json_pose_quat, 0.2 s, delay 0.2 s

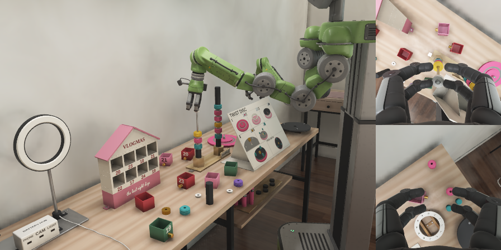R 354 -587 193, 17 -33 -93, -89 -46 0, 49, tips 18 -32 132, 18 33 132, -18 32 131, -18 -33 132. L 672 118 291, 18 0 -98, -1 -100 0, 19, tips 18 18 131, 18 -17 131, -18 -18 131, -18 17 131. Base. Camera 454 1598 674, 16 -94 -29, -99 -15 -4
{"right": {"position": [0.354, -0.587, 0.193], "rotation": [0.099, 0.838, -0.510, 0.163], "gripper": 0.049, "thumb": [0.018, -0.032, 0.132], "index": [0.018, 0.033, 0.132], "middle": [-0.018, 0.032, 0.131], "ring": [-0.018, -0.033, 0.132]}, "left": {"position": [0.672, 0.118, 0.291], "rotation": [0.001, 0.996, -0.006, 0.089], "gripper": 0.019, "thumb": [0.018, 0.018, 0.131], "index": [0.018, -0.017, 0.131], "middle": [-0.018, -0.018, 0.131], "ring": [-0.018, 0.017, 0.131]}, "base": [0.000, 0.000, 0.000]}

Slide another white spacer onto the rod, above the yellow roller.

{"right": {"index": [0.018, 0.033, 0.131]}, "left": {"position": [0.672, 0.119, 0.282], "rotation": [0.000, 0.995, -0.006, 0.095], "index": [0.018, -0.017, 0.130], "middle": [-0.018, -0.009, 0.126], "ring": [-0.018, 0.011, 0.128]}}
